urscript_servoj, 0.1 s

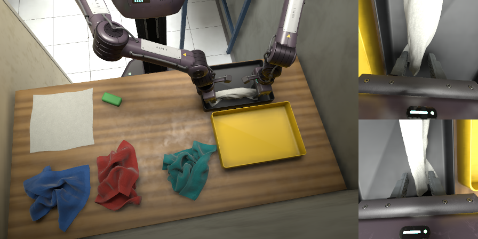R joints 91 -14 -114 73 -47 8 91, 416 224 27, 0 34 -94, 100 -1 0, 40. L joints 104 75 -124 101 -68 0 25, 417 417 24, 0 -1 -100, -100 0 0, 40. Torso joints 704. Base. Camera 838 -23 1012, -32 8 -94, 15 99 3
servoj([1.5929, -0.2365, -1.9883, 1.2789, -0.8153, 0.1380, 1.5948]) # right
rq_move(162) # right
servoj([1.8076, 1.3021, -2.1709, 1.7583, -1.1920, -0.0041, 0.4319]) # left
rq_move(162) # left
set_torso([0.704])
set_base([0.000, 0.000, 0.0000])

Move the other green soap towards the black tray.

servoj([1.6141, -0.2208, -1.9690, 1.3034, -0.8316, 0.1425, 1.6023]) # right
servoj([1.8294, 1.3149, -2.1564, 1.7716, -1.2269, 0.0003, 0.4331]) # left
